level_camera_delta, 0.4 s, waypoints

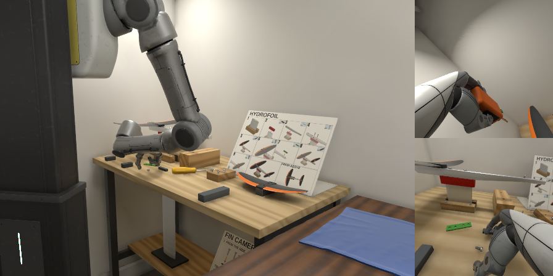R -258 362 1382, -21 88 42, 87 -2 49, 42, tips 12 10 132, 17 88 130, 7 47 80, -11 44 72. L -310 -257 1621, 15 92 37, -54 39 -75, 36, tips 14 -24 134, 25 -76 136, 7 -77 136, -11 -67 130. Base. Camera 391, 0 17 99, 100 0 0

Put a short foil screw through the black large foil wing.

R500500500500500500478t504516490i501486493m500500499r500500500 L500499500500500500485t501464487i498519494m499515494r500500500 B500500500
